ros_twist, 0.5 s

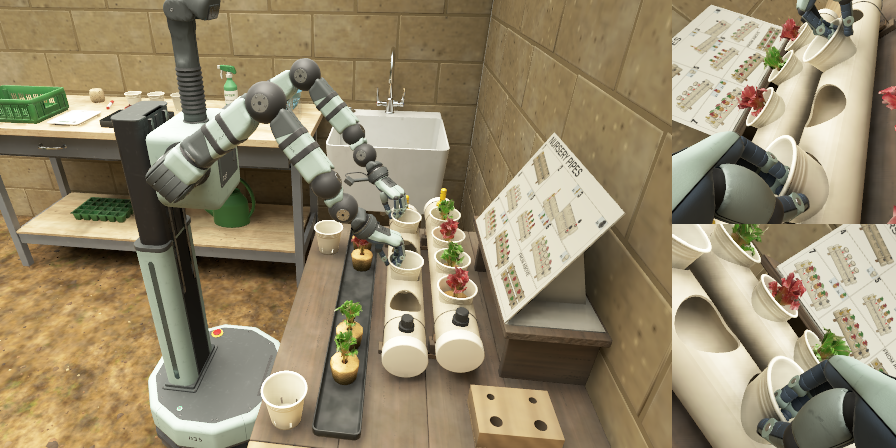R 609 -201 134, 16 1 -99, 98 13 16, 2, tips 14 28 104, 19 44 106, 4 42 104, -11 44 102. L 609 37 133, 17 -10 -98, -78 60 -20, 2, tips 13 -30 104, 16 -46 106, 3 -43 104, -11 -44 103. Base. Camera 593 -1178 796, -11 86 -50, 99 13 0

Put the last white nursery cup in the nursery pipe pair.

right_twist: {linear: {x: -0.075, y: -0.128, z: 0.063}, angular: {x: 0.01, y: 0.02, z: -0.32}}
right_gripper: {position: 0.031}
right_thumb: {thumb_x: -0.002, thumb_y: -0.029, thumb_z: 0.000}
right_index: {index_x: -0.002, index_y: 0.035, index_z: 0.000}
right_middle: {middle_x: 0.000, middle_y: 0.035, middle_z: 0.002}
right_ring: {ring_x: 0.000, ring_y: 0.028, ring_z: 0.000}
left_twist: {linear: {x: -0.075, y: 0.010, z: 0.057}, angular: {x: 0.01, y: 0.02, z: -0.18}}
left_gripper: {position: 0.029}
left_thumb: {thumb_x: 0.000, thumb_y: 0.029, thumb_z: 0.001}
left_index: {index_x: 0.002, index_y: -0.031, index_z: 0.000}
left_middle: {middle_x: 0.000, middle_y: -0.033, middle_z: 0.002}
left_ring: {ring_x: 0.000, ring_y: -0.035, ring_z: 0.000}
cmd_vel: {linear: {x: 0.000, y: 0.000}, angular: {z: 0.000}}
